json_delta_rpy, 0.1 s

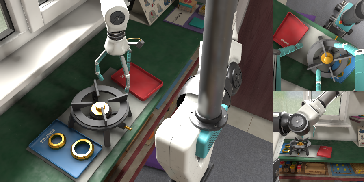R 418 -174 214, -1 -1 -100, -4 100 -1, 117, tips 0 -65 200, 56 32 200, -56 32 200. Base. Camera -58 434 966, 37 -58 -73, -83 -56 2

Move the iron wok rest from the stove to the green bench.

{"arm": {"position": {"x": 4.7, "y": 14.1, "z": -2.8}}}
